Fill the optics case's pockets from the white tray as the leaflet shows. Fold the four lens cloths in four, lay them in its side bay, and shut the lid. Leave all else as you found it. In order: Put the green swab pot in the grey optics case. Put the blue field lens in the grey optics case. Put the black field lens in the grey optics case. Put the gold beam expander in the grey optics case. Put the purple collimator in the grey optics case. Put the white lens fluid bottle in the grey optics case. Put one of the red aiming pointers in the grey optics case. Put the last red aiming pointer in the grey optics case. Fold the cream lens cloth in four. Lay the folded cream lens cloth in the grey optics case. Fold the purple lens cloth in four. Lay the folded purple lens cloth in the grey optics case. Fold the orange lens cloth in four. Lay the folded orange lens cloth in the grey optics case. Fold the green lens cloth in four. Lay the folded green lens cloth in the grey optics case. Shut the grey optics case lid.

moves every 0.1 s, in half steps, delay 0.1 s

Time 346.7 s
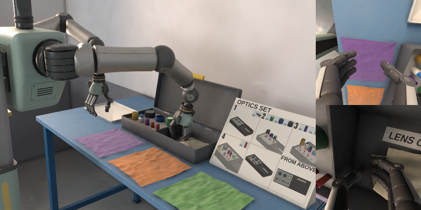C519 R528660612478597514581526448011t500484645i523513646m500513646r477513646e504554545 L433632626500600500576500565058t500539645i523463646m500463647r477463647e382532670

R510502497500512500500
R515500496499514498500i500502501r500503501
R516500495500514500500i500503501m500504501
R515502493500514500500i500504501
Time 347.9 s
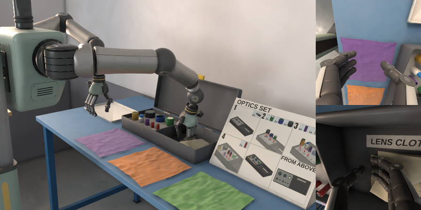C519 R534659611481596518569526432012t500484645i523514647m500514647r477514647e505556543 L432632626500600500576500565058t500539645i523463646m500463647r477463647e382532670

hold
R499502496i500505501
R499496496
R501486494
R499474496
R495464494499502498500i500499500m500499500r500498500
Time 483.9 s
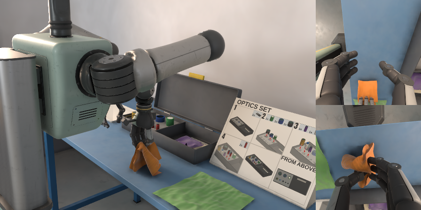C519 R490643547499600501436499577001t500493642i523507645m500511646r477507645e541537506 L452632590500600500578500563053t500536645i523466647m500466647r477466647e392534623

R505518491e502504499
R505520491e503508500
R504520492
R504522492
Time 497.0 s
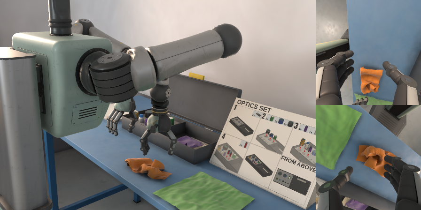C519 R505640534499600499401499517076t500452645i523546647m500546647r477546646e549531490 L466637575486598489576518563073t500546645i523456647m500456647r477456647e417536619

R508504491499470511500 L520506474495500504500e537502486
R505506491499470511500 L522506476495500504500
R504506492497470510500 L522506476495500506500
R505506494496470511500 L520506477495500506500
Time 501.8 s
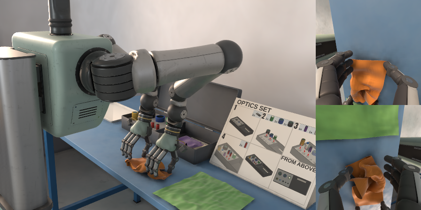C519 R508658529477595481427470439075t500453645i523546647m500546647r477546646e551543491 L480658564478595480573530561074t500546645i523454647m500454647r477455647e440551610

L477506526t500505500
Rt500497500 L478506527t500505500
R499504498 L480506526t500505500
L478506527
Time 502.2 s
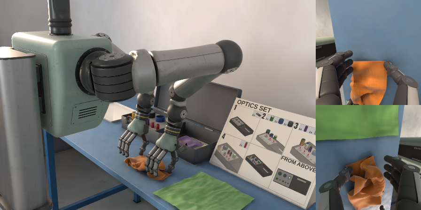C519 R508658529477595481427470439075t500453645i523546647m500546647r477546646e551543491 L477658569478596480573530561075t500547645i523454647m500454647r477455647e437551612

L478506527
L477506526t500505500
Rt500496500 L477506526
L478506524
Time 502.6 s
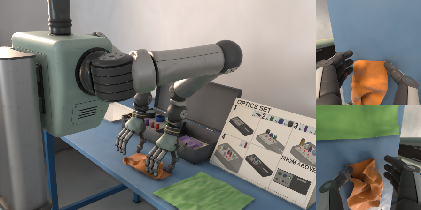C519 R508658529477595481427470439075t500453645i523546647m500546647r477546646e551543491 L474658574478596481573529561076t500548645i523454647m500454647r477455647e433550614

L482506519
L485506514
L489506509
Rt500495499
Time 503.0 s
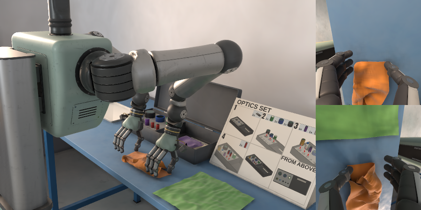C519 R508658529477595481427470439075t500453645i523546647m500546647r477546646e551543491 L471658578478596481573529561076t500549645i523454647m500454647r477455647e429549616

hold
Lt500503500
hold
R494502495 L494506499498500504500
R490502490
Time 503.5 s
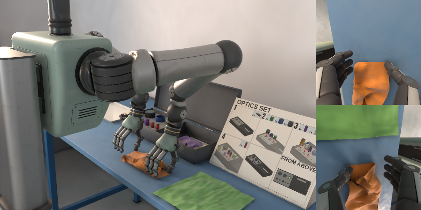C519 R508659529477595481427470439077t500451644i523546647m500546647r477546646e551543491 L471658579478596481573530561077t500549645i523454647m500454647r477455647e429549616

R485502484t500497501
R480502477 Lt500502501
R479504476t500501501
R479504476t500503501
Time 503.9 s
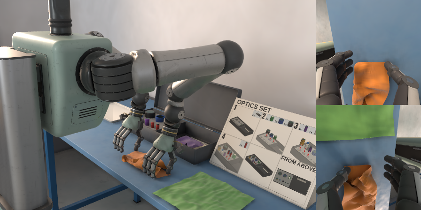C519 R505658526477596481427471438082t500446644i523546647m500546647r477546646e552543490 L471658579477596481573530561077t500549645i523454647m500454647r477455647e429549616

R480502475t500505501
R482500476t500506501
R488490484t500506501
R491480492t500505500 Lt500502500
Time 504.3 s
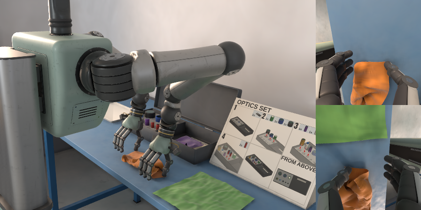C519 R501658522477595481427470439077t500451645i523546647m500546647r477546646e552543488 L471658579478596481573530561076t500548645i523454647m500454647r477455647e429549616

R497472500t500502500
R499470506
R501470514t500499500
R502472522
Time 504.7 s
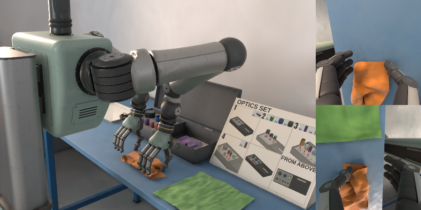C519 R501652523476595480427469439075t500453645i523546647m500546647r477546646e552539488 L471658579477596481573530561076t500548645i523454647m500454647r477455647e429549616

R502474526
R502474526
R501472527 Lt500501500
R502474529
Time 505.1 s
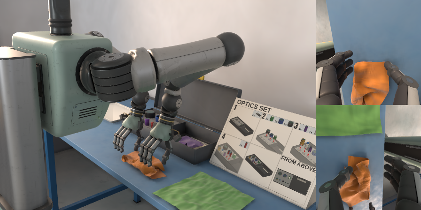C519 R502646529476595480427469439076t500452645i523546647m500546647r477546646e551536490 L471658579477596481573530561076t500548645i523454647m500454647r477455647e429549616

R502484529
R500492533
R497502535
R496508534
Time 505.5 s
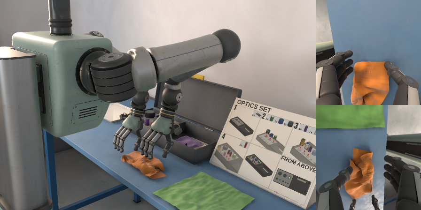C519 R502644536476595480427469439076t500452645i523546647m500546647r477546646e548535494 L471658579477596481573530561076t500548645i523454647m500454647r477455647e429549616

R497508525
R499504518 Lt500501501
R499502508
hold
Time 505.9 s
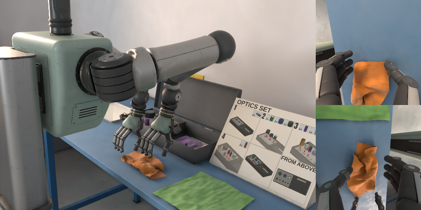C519 R502645541476595480427469439076t500452645i523546647m500546647r477546646e546536498 L471658579478596481573530561076t500548645i523454647m500454647r477455647e429549616

hold
hold
R498504497
R497510492
R493516488
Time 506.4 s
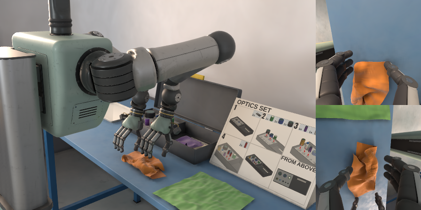C519 R502646540476595480427469439076t500452645i523546647m500546647r477546646e547537498 L471658579478596481573529561076t500548645i523454647m500454647r477455647e429549616

R492520486 Lt500501500
R495520486
R497520490
R498520494
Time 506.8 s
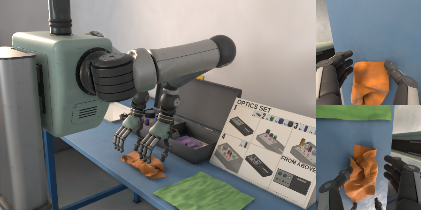C519 R501651537476595480427469439076t500452645i523546647m500546647r477546646e547540497 L471658579478596481573530561076t500548645i523454647m500454647r477455647e429549616

R499518498
R498518501
R497520500
R499518498
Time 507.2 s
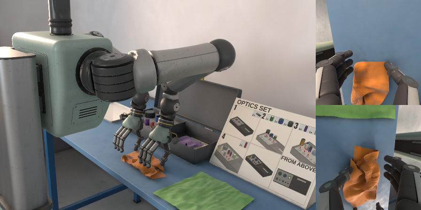C519 R501655537476595480427469439076t500452645i523546647m500546647r477546646e547543498 L471658579478596481573530561076t500548645i523454647m500454647r477455647e429549616

R499514498
R499510498
R499510498
R497506500
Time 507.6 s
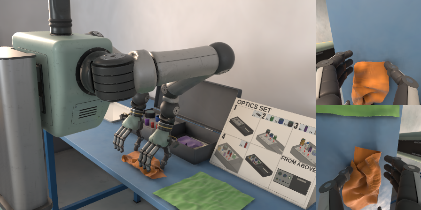C519 R501658537476595480427469439075t500453645i523546647m500546647r477546646e547545499 L471658579478596481573530561076t500548645i523454647m500454647r477455647e429549616

R499504498
hold
R502504499
R510504500t500498500
R516504501e495498504
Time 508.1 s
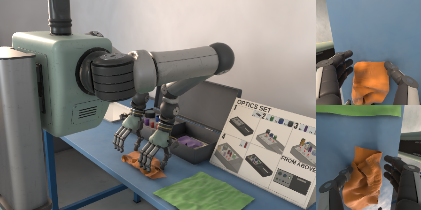C519 R501659538477595481427470439074t500454645i523546647m500546647r477546646e547545499 L471658579478596481573530561076t500548645i523454647m500454647r477455647e429549616

R520502500
R520502500t500495500
R514502499t500494500
R509502498
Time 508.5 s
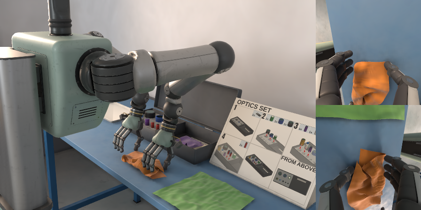C519 R505659538477595481427470438073t500455645i523546647m500546647r477546646e547544498 L471658579478596481573530561076t500548645i523454647m500454647r477455647e429549616

Rt500493500
Lt500500501
Rt500493499
R502504499t500493499
R502502499t500493500
R500496500t500493500
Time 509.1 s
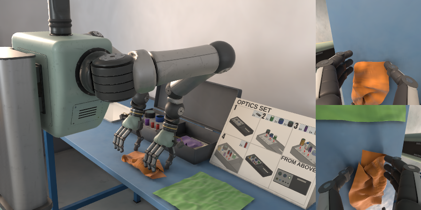C519 R506659538477595481427470439075t500453644i523546647m500546647r477546646e547544498 L471658579478596481573529561076t500548645i523454647m500454647r477455647e429549616

R499488498t500493500
R497478500t500496500 Lt500500499
R494470502t500502500
R487472503t500504500 Lt500501500
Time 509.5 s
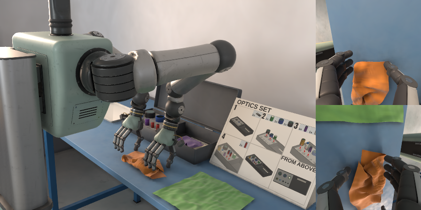C519 R506655538476595480427469439081t500447644i523546647m500546647r477546646e547542497 L471658579478596481573529561075t500548645i523454647m500454647r477455647e429549616

R481480505t500505500
R475486507
R472488509
R472492509
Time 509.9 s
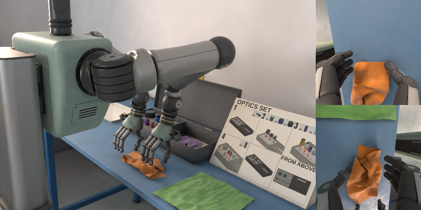C519 R502652539476595480427469439077t500451644i523546647m500546647r477546646e547541498 L471658579477596481573530561076t500548645i523454647m500454647r477455647e429549616

R476496508
R484504505
R494514502
R499520498
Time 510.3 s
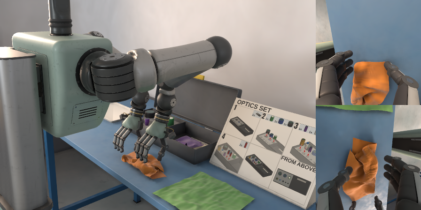C519 R497652541476595480427469439076t500452644i523546647m500546647r477546646e545542502 L471658579478596481573530561076t500548645i523454647m500454647r477455647e429549616

R499520498
R499520498
R500518500
R500516500
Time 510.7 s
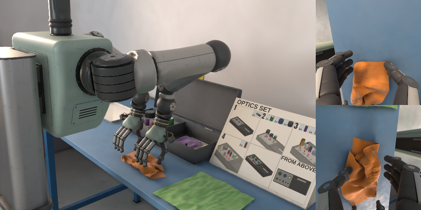C519 R497656541476595480427469439076t500452644i523546647m500546647r477546646e544544502 L471658579477596481573530561076t500548645i523454647m500454647r477455647e429549616

R499512498
R499508498
R499504498
R499504498 Lt500500501
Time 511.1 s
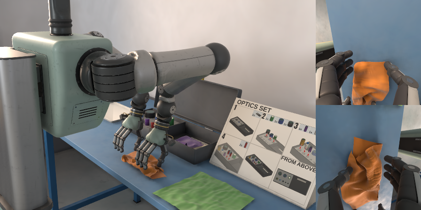C519 R498658542477595481427470439075t500453644i523546647m500546647r477546646e544546503 L471658579478596481573530561076t500548645i523454647m500454647r477455647e429549616

R503504498t500499501
R509504498
R516504498t500498501
R520504497t500496501
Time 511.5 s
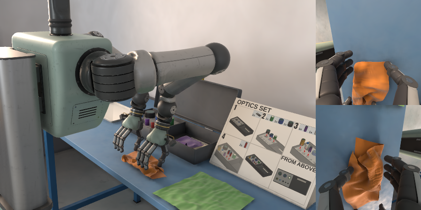C519 R499659542477595481427470438073t500455645i523546647m500546647r477546646e544546502 L471658579478596481573529561076t500548645i523454647m500454647r477455647e429549616

R522504498t500495501e498494501
R517504499t500494501e495498504
R512504499t500493500
Rt500492500
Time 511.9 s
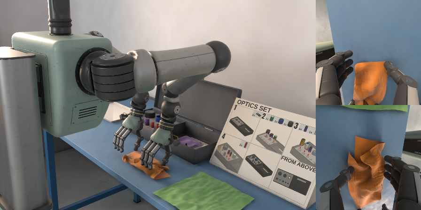C519 R503658542477595481427470438072t500456645i523546647m500546647r477546646e545545502 L471658579478596481574529561076t500548645i523454647m500454647r477455647e429549616

hold
Rt500492500
Rt500492500
Rt500491500
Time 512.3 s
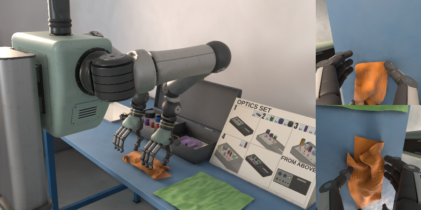C519 R503658542477595481427470438074t500454645i523546647m500546647r477546646e545545502 L471658579478596481574529561076t500548645i523454647m500454647r477455647e429549616

hold
Lt500500499
hold
hold
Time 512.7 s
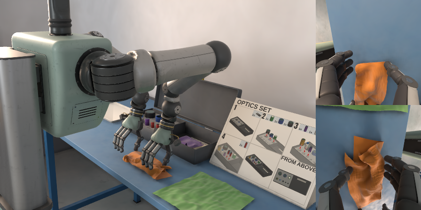C519 R503658542477595481427470438076t500452645i523546647m500546647r477546646e545544502 L471658579478596481573530561076t500548645i523454647m500454647r477455647e429549616

R497506492t500492499 L491506495
R489506486 L484504489t500500501
R481506479 L475504481t500499501
R474506472t500496500 L470504475
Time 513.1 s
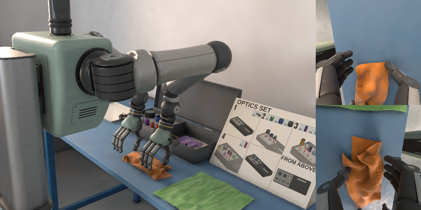C519 R502658541477596482427471438081t500447644i523546647m500546647r477546646e545544501 L469658578477596481573530561077t500549644i523454647m500454647r477455647e429549616

R468506469t500500501 L465504471
R468506469t500503501 L465504471t500497501e492506503
R468506469t500505501 L466504473e495502504
R468506469t500507501 L466504473
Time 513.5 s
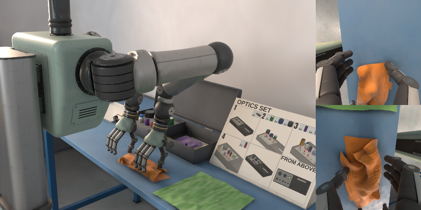C519 R495658535478596482427471438083t500445644i523546647m500546647r477546646e546545500 L463658572477596481573530561077t500549645i523454647m500454647r477455647e426550618

R468506469t500507501 L466504473
R470504468t500507501 L466504473t500498501
R470504468t500506501 L468504472
R470504470 L468504472t500498501
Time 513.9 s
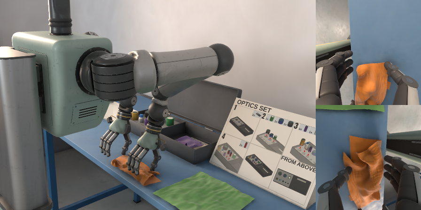C519 R490658530477596481427471438077t500451645i523546647m500546647r477546646e547546499 L457658567477596481573530561076t500548645i523454647m500454647r477455647e424550618

R470502470 L466504473
R470502470 L466504473
R470502470e496504505 L466504473t500498500
R470502470 L466504473
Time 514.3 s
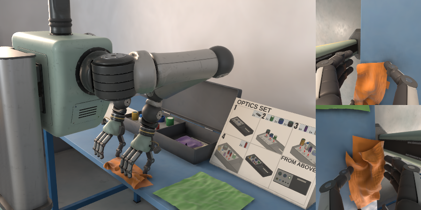C519 R483659525477595481427470438074t500454645i523546647m500546647r477546646e547548499 L451658562477596481573530561076t500548646i523454647m500454647r477455647e422552619

R470502470t500499500 L466504473
R470502470 L466502473
R471502472 L468502472
R470502470t500499500 L469502473t500499500
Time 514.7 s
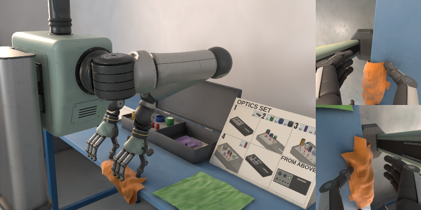C519 R476659519477595481427470438074t500454645i523546647m500546647r477546646e546549501 L444659556477595481573530561075t500547645i523454647m500454647r477455647e421554620

R475502474t500498500 L473502478e500504500
R483502481 L479502483e500504500
R490502487 L487502490t500500499e500502500
R495502494
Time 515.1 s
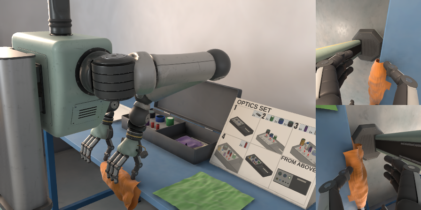C519 R473659516477595481427470438076t500452645i523546647m500546647r477546646e545551502 L441659553477595481573530561075t500547645i523454647m500454647r477455647e421554620

Rt500499500 L495502496t500501500
Lt500501500
hold
hold
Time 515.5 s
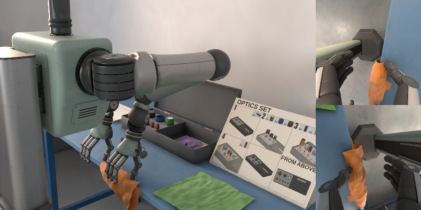C519 R472659515477595481427470438076t500452645i523546647m500546647r477546646e545551502 L440659553477595480573530561075t500547644i523454647m500454647r477455647e421554619

hold
hold
Lt500501501
hold
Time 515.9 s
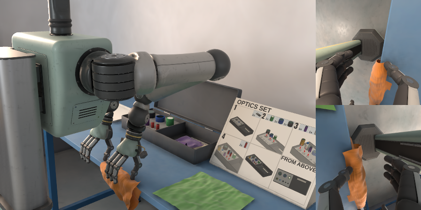C519 R472659515477595481427470438076t500452645i523546647m500546647r477546646e545551502 L440659553477595480573530561076t500548645i523454647m500454647r477455647e421554619

hold
hold
R503502485 L502502486
R509502473 L509502475
R520502464 L519502465
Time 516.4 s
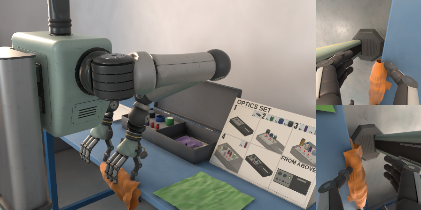C519 R473659514477595481427470438076t500452645i523546647m500546647r477546646e546551501 L441659551477595481573530561076t500548645i523454647m500454647r477455647e422554619

R527502464 L525502463
R524502469 L521502468
R515502481 L513502480t500502500
R499502498t500499500 L496502501
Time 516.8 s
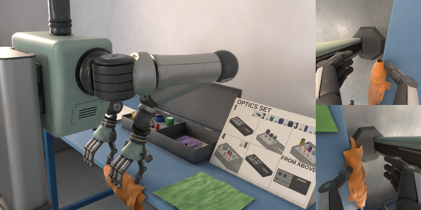C519 R478659508476595481427470438076t500452645i523546647m500546647r477546646e550551494 L446659545476595481573530561075t500547645i523454647m500454647r477455647e431556615

R482502516e487498525 L481502517
R469502532 L467502533
R464502538 L463502541t500502500
R470502530 L470502533
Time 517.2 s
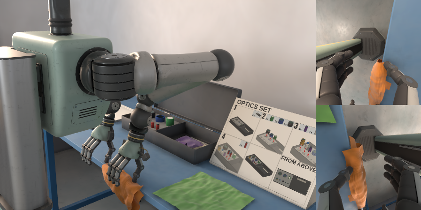C519 R472659513477595481427470439075t500453645i523546647m500546647r477546646e546551501 L441659551477595480573531561075t500547645i523454647m500454647r477455647e423555619

R484502515t500498500 L481502517
R504502492 L501502494
R520502474 L519502475t500502500
R530502464t500498500 L527502464
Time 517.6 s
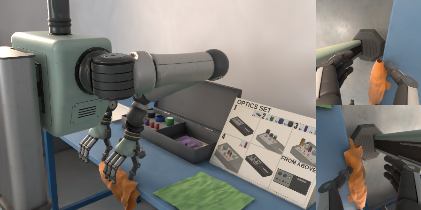C519 R472659514477595481427470438075t500453645i523546647m500546647r477546646e546551501 L440659551477595480573530561075t500548645i523454647m500454647r477455647e423555619

R531502461 L529502462e548502481
R522502473 L519502473t500503500e530504487
R512502483t500497500 L511502484e517504492
R504502492
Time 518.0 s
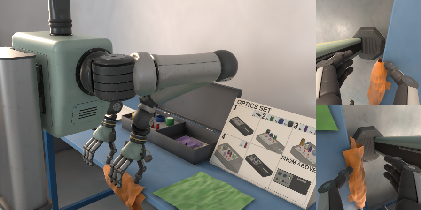C519 R477659508476595481427470438076t500452645i523546647m500546647r477546646e549550495 L445659546476595481573531561076t500548645i523454647m500454647r477455647e430556616

hold
hold
hold
hold
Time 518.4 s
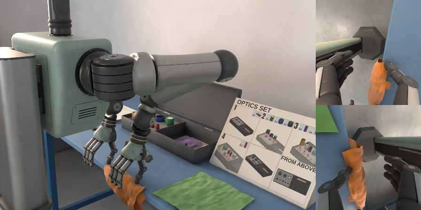C519 R477659508477595481427470438076t500452645i523546647m500546647r477546646e550550495 L445659546476595481573530561076t500548645i523454647m500454647r477455647e430556616

Lt500502500
hold
Rt500499501
hold
R504502499 L503502500
R508502504 L508502504
R516502511t500498500 L514502512
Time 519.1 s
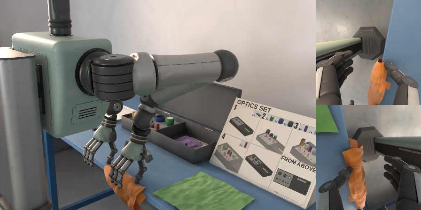C519 R477659508477595481427470438076t500452645i523546647m500546647r477546646e550550495 L445659546476595481573531561076t500548645i523454647m500454647r477455647e430556616

R523502517 L521502517
R526502520 L523502520
R524502522e500492497 L523502520t500504500
R524502522t500496500e498486501 L523502523
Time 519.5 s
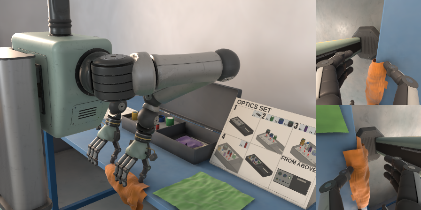C519 R481659511477595481427470438074t500454645i523546647m500546647r477546646e550549493 L449659549476595480573531561074t500547645i523454647m500454647r477455647e430555616

R526502520t500495500e500492497 L522502521
R523502517 L519502518t500505501
R518502514 L515502513
R511502507 L510502510t500506501
